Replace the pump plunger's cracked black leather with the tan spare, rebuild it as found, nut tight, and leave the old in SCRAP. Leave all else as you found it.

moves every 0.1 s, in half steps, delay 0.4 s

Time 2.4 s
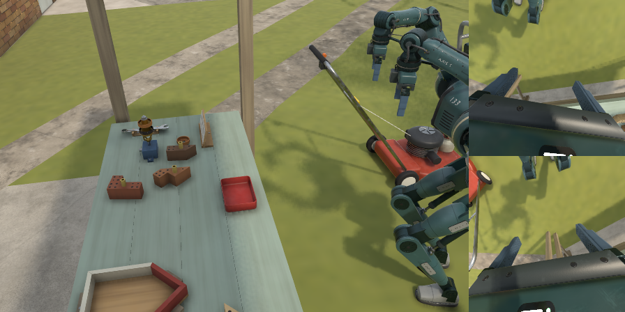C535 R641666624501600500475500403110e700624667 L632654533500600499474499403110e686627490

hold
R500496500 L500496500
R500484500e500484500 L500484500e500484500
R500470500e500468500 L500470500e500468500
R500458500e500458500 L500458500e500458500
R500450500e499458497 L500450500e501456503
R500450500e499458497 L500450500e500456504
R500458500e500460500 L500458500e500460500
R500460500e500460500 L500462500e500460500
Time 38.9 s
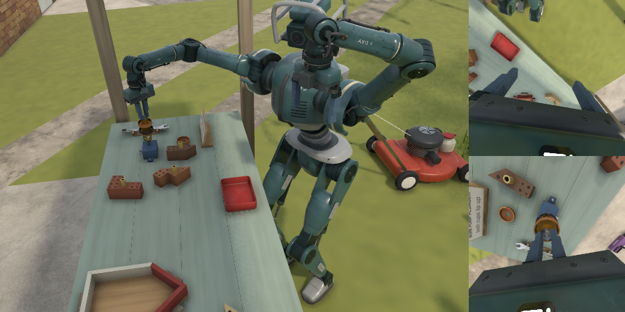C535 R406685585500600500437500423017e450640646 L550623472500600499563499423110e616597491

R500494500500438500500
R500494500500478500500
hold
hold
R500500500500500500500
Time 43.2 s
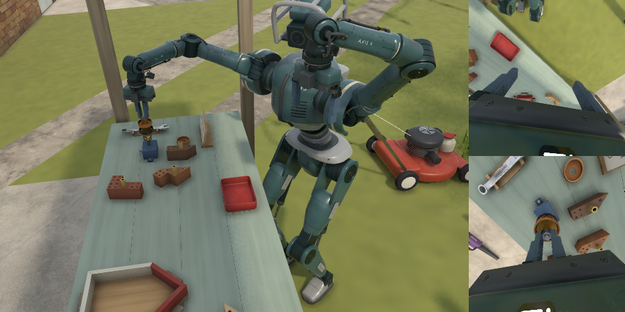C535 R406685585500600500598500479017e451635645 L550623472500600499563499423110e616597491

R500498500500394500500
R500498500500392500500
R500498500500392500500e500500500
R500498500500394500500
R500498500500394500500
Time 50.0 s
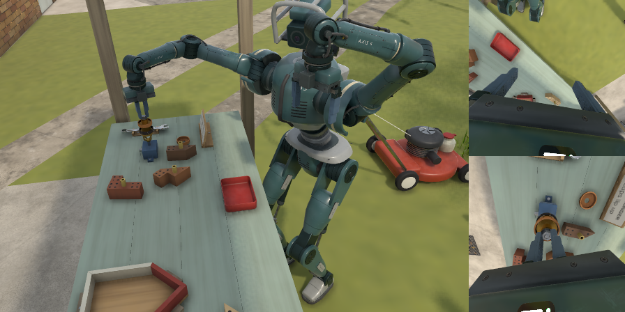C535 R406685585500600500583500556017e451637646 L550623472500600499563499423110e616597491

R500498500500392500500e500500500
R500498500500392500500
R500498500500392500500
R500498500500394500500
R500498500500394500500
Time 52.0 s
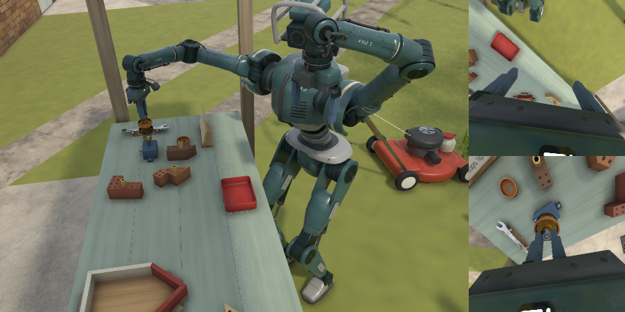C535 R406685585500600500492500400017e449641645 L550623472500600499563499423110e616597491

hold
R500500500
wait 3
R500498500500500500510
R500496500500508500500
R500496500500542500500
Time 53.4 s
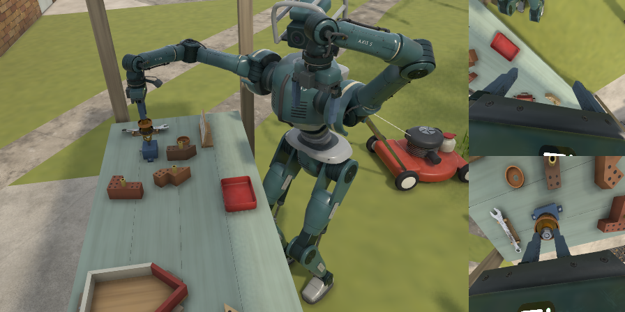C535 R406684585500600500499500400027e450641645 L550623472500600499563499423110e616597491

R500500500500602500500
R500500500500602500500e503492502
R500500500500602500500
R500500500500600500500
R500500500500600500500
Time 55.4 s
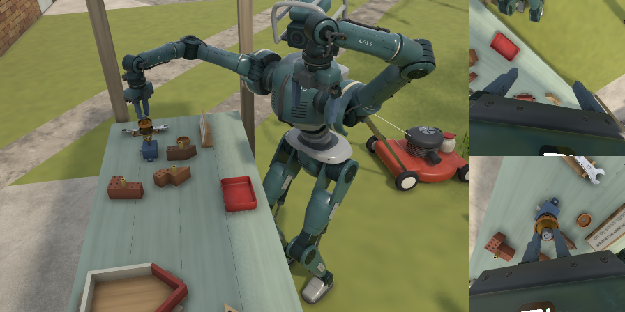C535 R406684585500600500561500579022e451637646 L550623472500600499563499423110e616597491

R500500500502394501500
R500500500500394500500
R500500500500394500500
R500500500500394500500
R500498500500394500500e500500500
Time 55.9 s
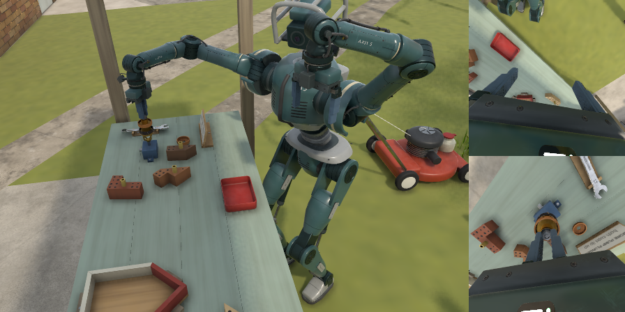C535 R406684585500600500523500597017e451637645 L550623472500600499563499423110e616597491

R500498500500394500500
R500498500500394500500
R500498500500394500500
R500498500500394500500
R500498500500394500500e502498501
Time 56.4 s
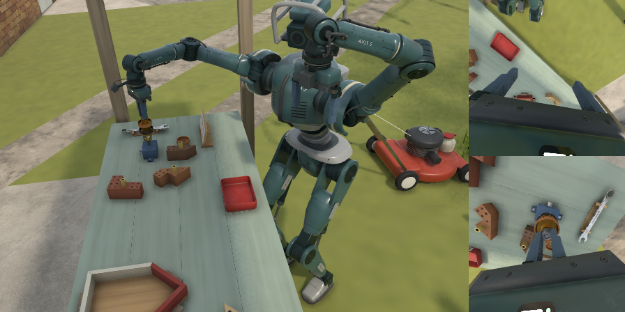C535 R406684585500600500438500579017e450639645 L550623472500600499563499423110e616597491

R500498500500394500500
R500498500500394500500
R500498500500394500500
R500498500500394500500
R500496500500394500500e500500500
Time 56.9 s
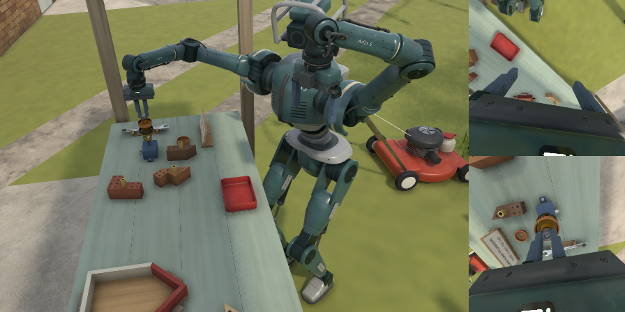C535 R406684585500600500402500481017e450640645 L550623472500600499563499423110e616597491

R500496500500394500500
R500496500500394500500
R500496500500394500500
R500496500500400500500e502498501
R500496500500438500500
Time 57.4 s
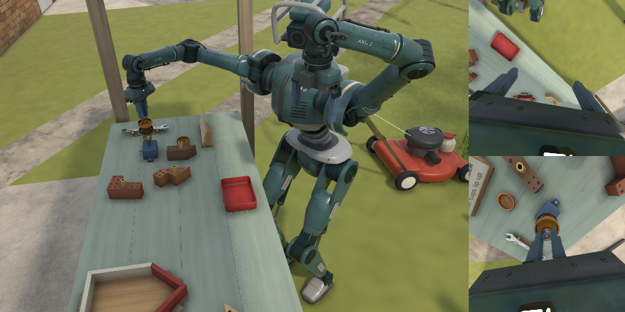C535 R406684585500600500453500412017e450641645 L550623472500600499563499423110e616597491

R500500500500478500500
hold
hold
R501480503
R496460507
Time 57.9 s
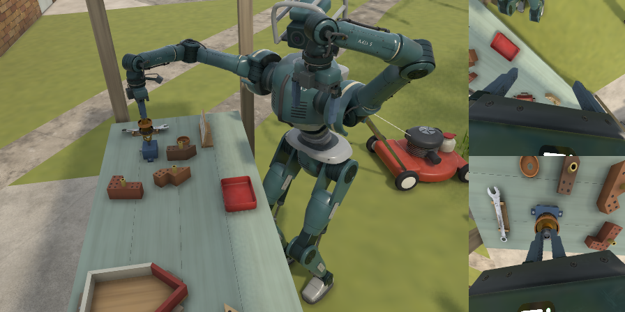C535 R406683585500600500546500411017e450641645 L550623472500600499563499423110e616597491

R481448523500504500500
R467452543500506500500
R456478557500510500500
R450508563502514501500
R453544558502518501500
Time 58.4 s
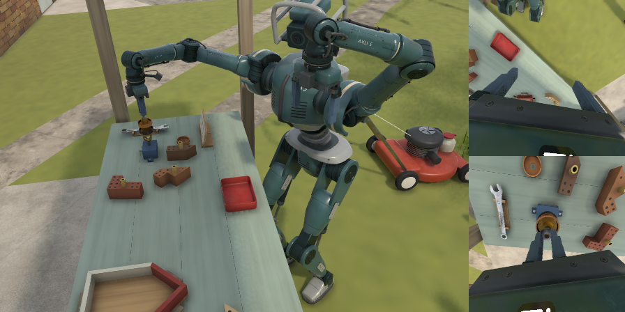C535 R406679586500600500547500412017e450640645 L550623472500600499563499423110e616597491

R460570550502518501500
R469586540500518500500
R476592528500518500500
R483596520499518502500e501526514
R489598514499518502500
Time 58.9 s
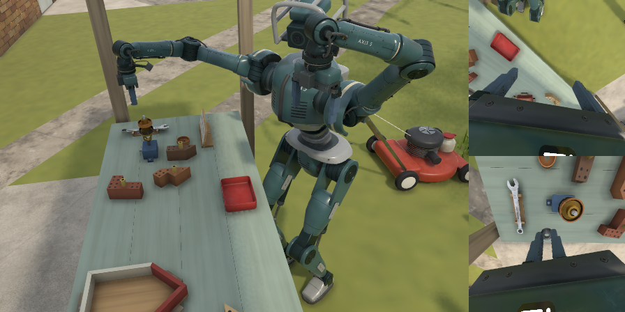C535 R394677600500600500537500407017e450640647 L550623472500600499563499423110e616597491

R494598510500518500500
R495598509500516500500
R495590504500512500500
R497580501500508500500
R500560500
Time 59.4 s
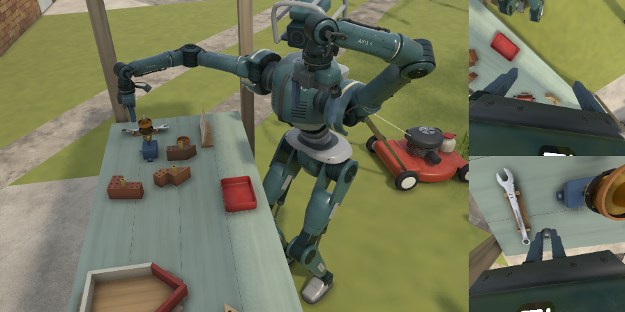C535 R388703607500600500521500402017e450649650 L550623472500600499563499423110e616597491

R500540500
R500518500
R500506500499500502512
hold
hold
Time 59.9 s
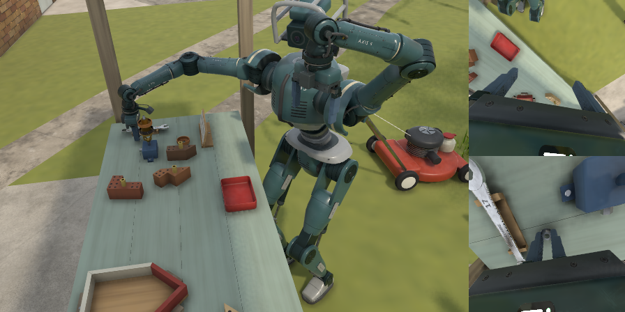C535 R387726608501600500511500401017e449657649 L550623472500600499563499423110e616597491

hold
R500498500
hold
hold
hold
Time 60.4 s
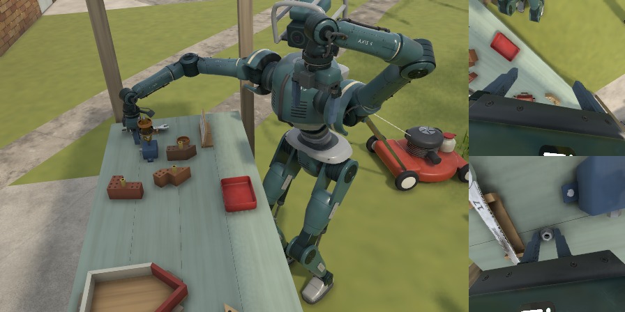C535 R387728608500600500511500401029e449658649 L550623472500600499563499423110e616597491

R500476500
R500450500500500500540
R501426498500502500540
R502408497500502500540
R504398493500504500534e503462502
R508396491501504498500e501460494
R510396487501504498500e502464492
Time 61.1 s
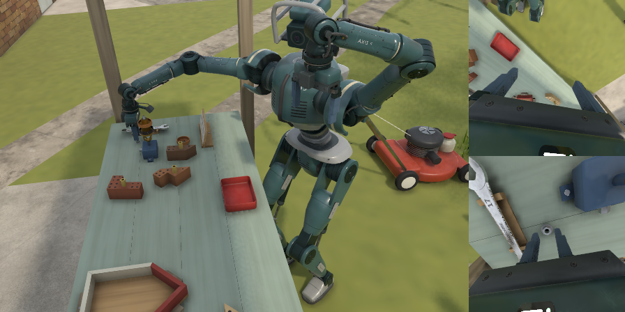C535 R387721609500600500511500401035e449656650 L550623472500600499563499423110e616597491

R511398486500506500500e500462488
R513400482500506500500e500462484
R519400477500506500500
R524402468500506500500
R530410462501506498500
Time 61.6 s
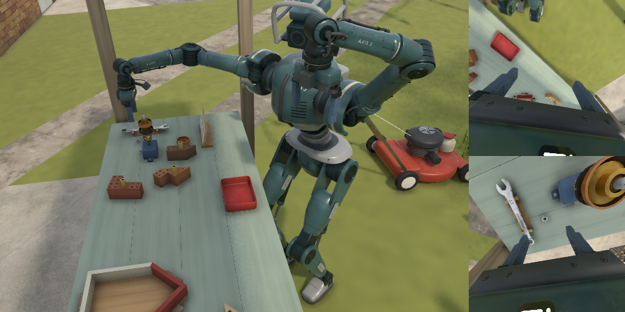C535 R389693606500600500507500400074e450646650 L550623472500600499563499423110e616597491

R537430455501504498500
R541454448500504500500
R541496448500504500500
R538538453500504500500
R526574465498504499500
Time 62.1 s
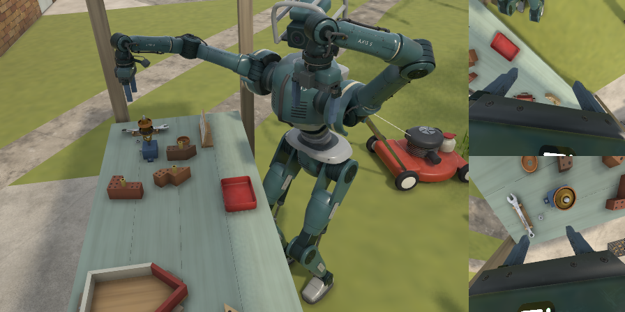C535 R396667598500600500501500400074e450636645 L550623472500600499563499423110e616597491

R516592477498504499500
R510596487e496528514
R506586494
R501566498
R499546502
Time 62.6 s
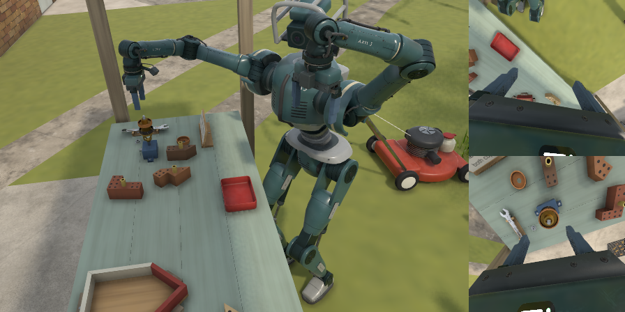C535 R405674586500600500497500400074e450637644 L550623472500600499563499423110e616597491

R499524502
hold
hold
R501498498500500500478
hold
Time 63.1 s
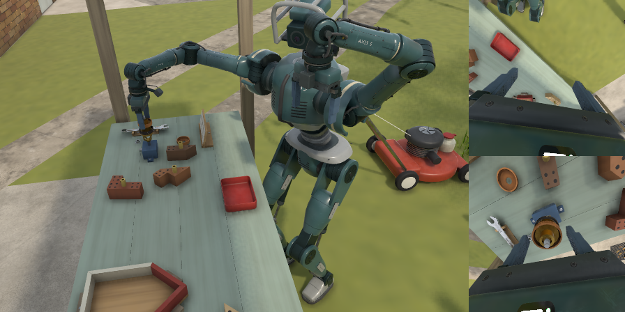C535 R406693585500600500497500400074e449644647 L550623472500600499563499423110e616597491

hold
R500500500
hold
hold
hold
hold
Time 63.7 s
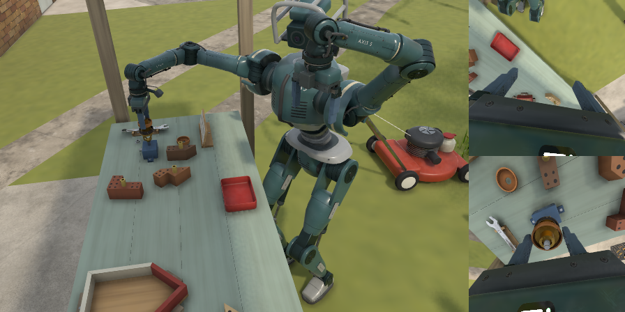C535 R406693585500600500497500400056e449644647 L550623472500600499563499423110e616597491

R500480500
R500460500
R500446500
R503446499
R512452496
R528464489
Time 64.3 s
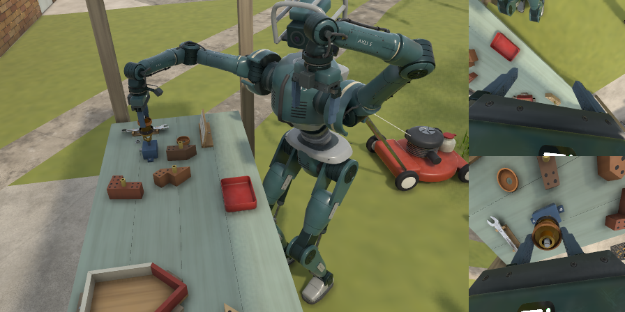C535 R406690585500600500497500400053e449644647 L550623472500600499563499423110e616597491

R553486479
R575506469
R587522464e504500512
R589532465e502502508
R589540465e499504502
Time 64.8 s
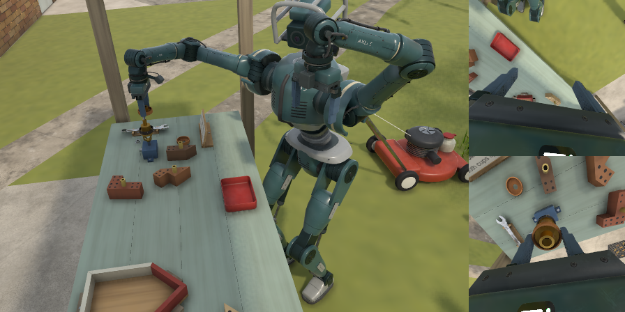C535 R411678584500600500497500400053e450640646 L550623472500600499563499423110e616597491

R589544465
R588548467
R586550466
R584552467
R581556467
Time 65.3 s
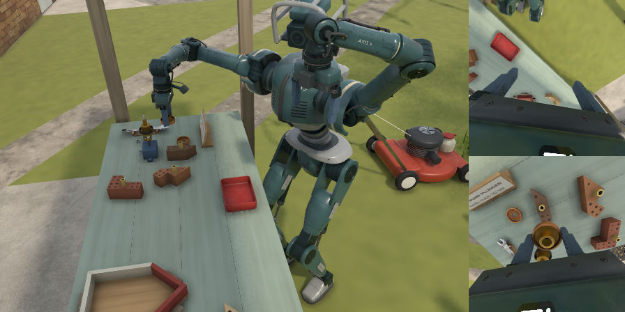C535 R434686574500600500497500400053e450640648 L550623472500600499563499423110e616597491

R578560468e490504459
R575562469
R572566471
R567572475
R552576480
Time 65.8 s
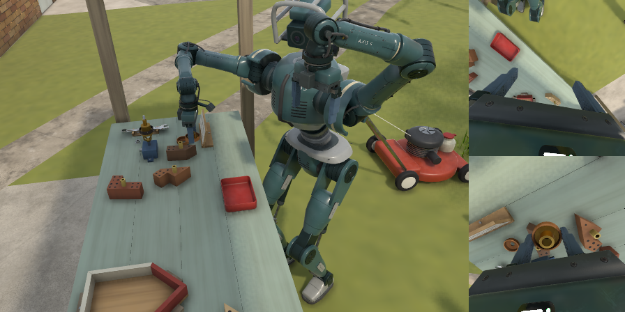C535 R457701566500600500497500400053e448643641 L550623472500600499563499423110e616597491

R537574485
R521560492
R508542498
R500520500
R497504501500500500512
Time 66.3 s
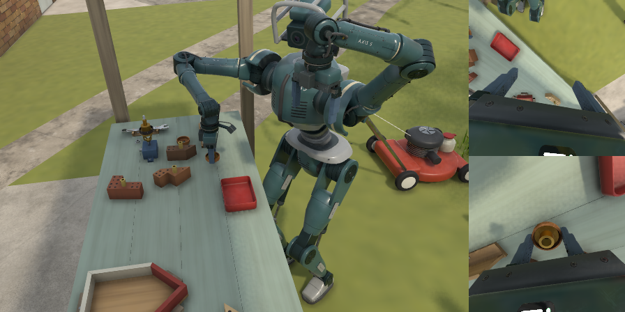C535 R474721559500600500497500400054e445648627 L550623472500600499563499423110e616597491

R499500502
Re500490500
R500500500
hold
hold
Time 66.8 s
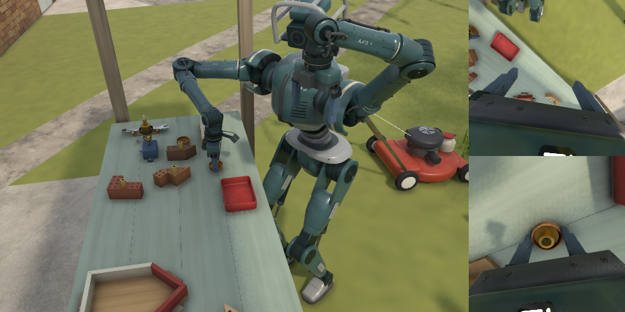C535 R476728558500600500497500400062e445653624 L550623472500600499563499423110e616597491

hold
R500476500
R497452501
R487434506
R472426511500500500489
R454424518
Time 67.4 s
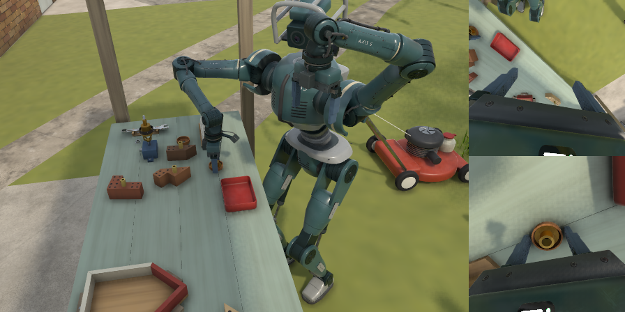C535 R476728559500600500497500400067e445652623 L550623472500600499563499423110e616597491

R439424523
R430426525
R427430528
R425434531
R422438532e512482533
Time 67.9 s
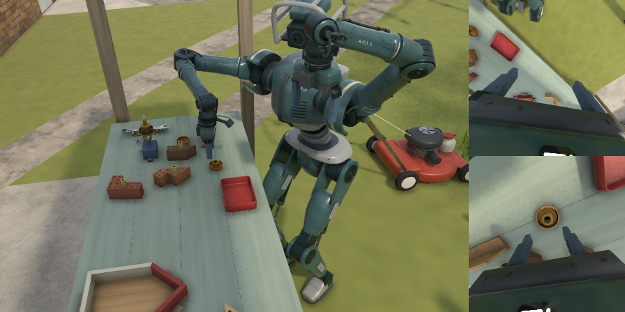C535 R470711561500600500497500400057e446645631 L550623472500600499563499423110e616597491

R420442531
R417444531
R416446533
R414452534
R411458535
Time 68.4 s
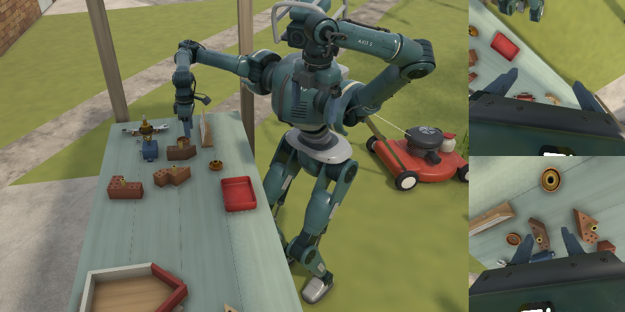C535 R450692569500600500497500400056e449640644 L550623472500600499563499423110e616597491

R408466535
R411484535
R415508532
R433538525e498508496
R455564517
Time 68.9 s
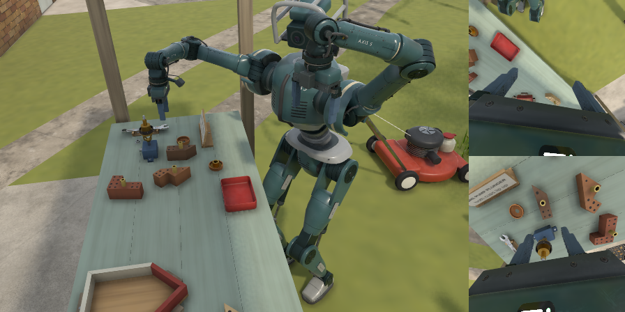C535 R427678577501600500497500400056e451639647 L550623472500600499563499423110e616597491

R479574508
R493570503
R499558502
R500544500
R501524498
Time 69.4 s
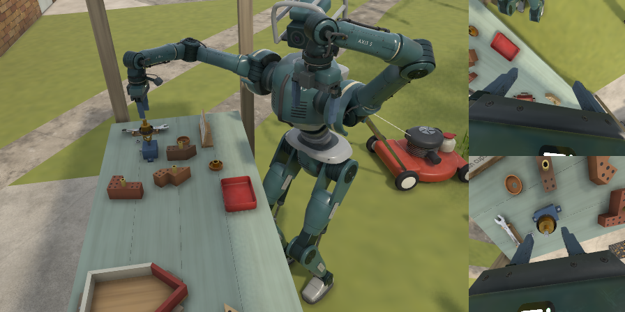C535 R407683585501600500497500400056e450641645 L550623472500600499563499423110e616597491

hold
R500500500
R500500500500500500477
hold
hold
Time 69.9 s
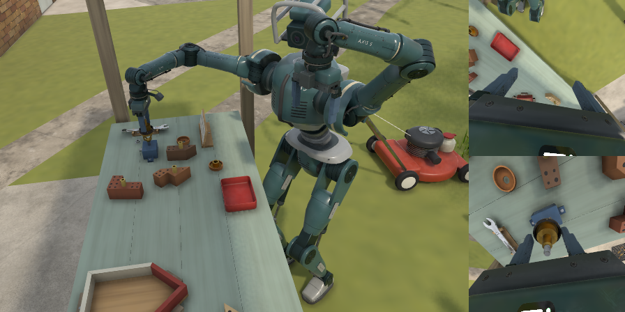C535 R406697585500600500497500400056e449646647 L550623472500600499563499423110e616597491

hold
hold
hold
hold
hold
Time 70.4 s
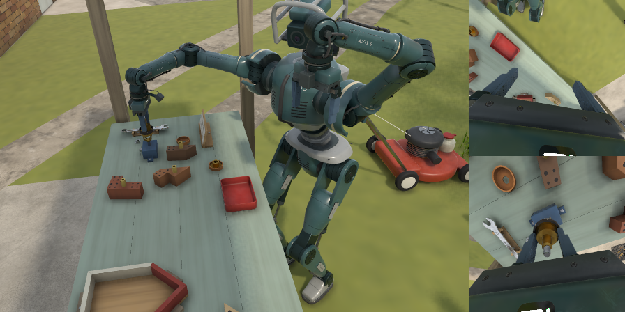C535 R406697585500600500497500400037e449646647 L550623472500600499563499423110e616597491

R500480500
R500460500
R500446500
R500444500
R501442498
R501444498
R501448494
R503456483500502500500e501474479
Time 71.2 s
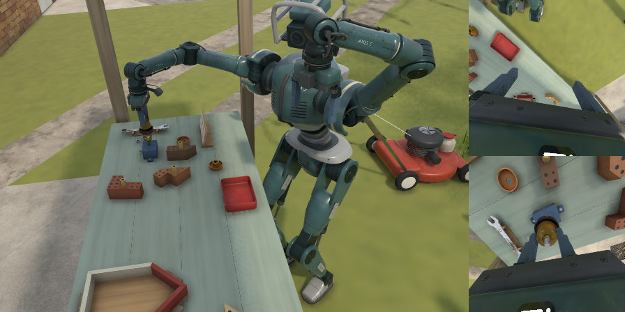C535 R406690585500600500497500400037e449644646 L550623472500600499563499423110e616597491

R506476459500508500500
R511500436500512500500
R512530423500520500500
R511550420500528500500
R512568427500530500500
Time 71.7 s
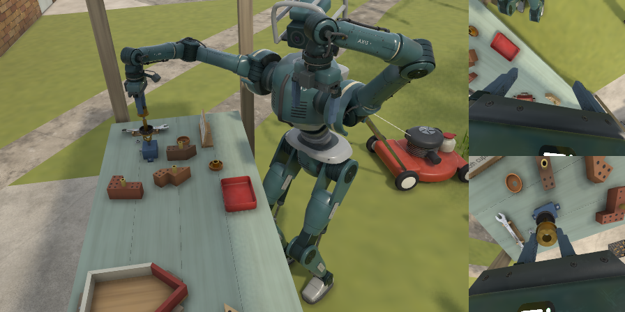C535 R406677584500600500497500400037e450638643 L550623472500600499563499423110e616597491

R511576436499528502500
R506584448499530502500
R506588456500530500500
R506594466500530500500
R506594475500528500500e497530477
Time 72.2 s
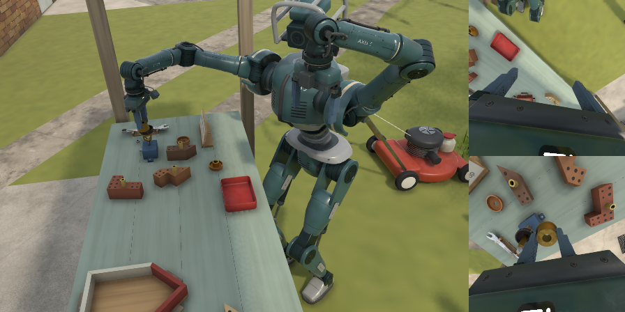C535 R410685564500600500476500403037e447639629 L550623472500600499563499423110e616597491

R502590485500520500500
R501580491499514502500
R499562497
R500540500
R502518501
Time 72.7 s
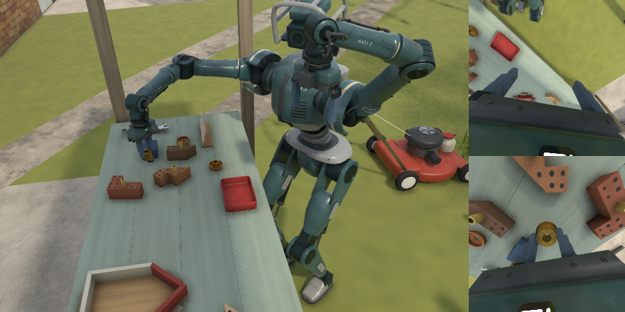C535 R411710553500600501450501413037e445648619 L550623472500600499563499423110e616597491

R500504500500500500512
hold
hold
hold
hold
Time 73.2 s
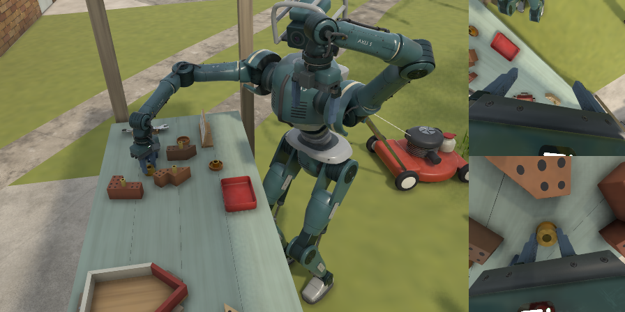C535 R411725552500600500445500417037e445655617 L550623472500600499563499423110e616597491

hold
R502478501
R502452501500500500525
R500424500500498500500
R499406502500496500500
R500396504500492500500
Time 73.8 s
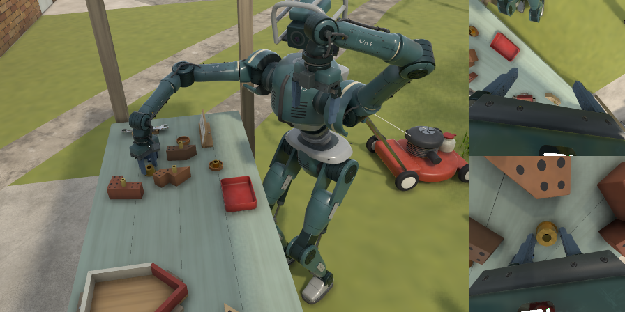C535 R411725552500600500445500417049e445655617 L550623472500600499563499423110e616597491

R499396506501490498500
R498396508501488498500
R499396509500484500500
R498396515500484500500e511454502
R498396518500484500500e513452498
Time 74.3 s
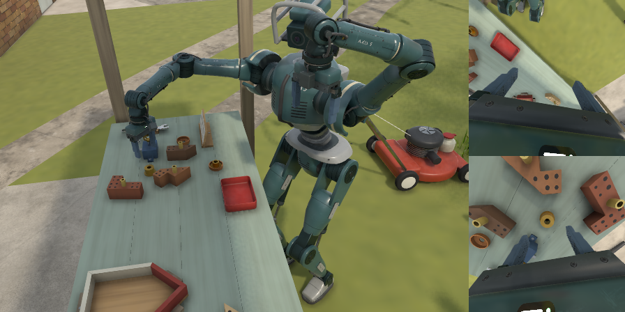C535 R411701553500600500448500414074e446646620 L550623472500600499563499423110e616597491

R496398521500484500500
R496400526500484500500
R495402532501484498500
R495406539501484498500
R493416550500484500500e520452510
